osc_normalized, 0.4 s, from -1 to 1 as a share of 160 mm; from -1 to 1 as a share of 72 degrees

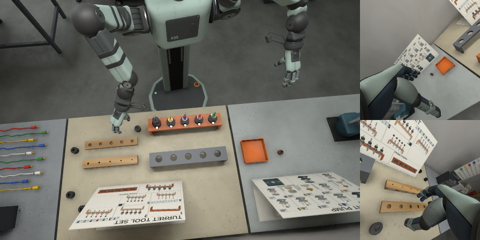R 435 -352 184, 0 0 -100, 66 -75 0, 55, tips 12 5 104, 20 73 105, 5 73 105, -8 34 55. L 430 345 354, 0 0 -100, -100 0 0, 81, tips 13 10 103, 18 -89 104, 3 -89 105, -11 -90 102. Base. Camera 785 -162 1087, -33 7 -94, 23 97 0

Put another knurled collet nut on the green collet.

[0.013, -0.651, -0.222, 0.000, -0.002, 0.179, -0.38, 0.000, 0.000, 0.000, 0.000, 0.000, 0.000, 0.000, 0.000, 0.000, 0.000, 0.000, 0.000, -0.003, -0.006, 0.003, 0.000, 0.000, 0.000, -1.00, 0.000, 0.000, 0.000, 0.000, 0.000, 0.000, 0.000, 0.000, 0.000, 0.000, 0.000, 0.000, 0.000, 0.000, 0.000]
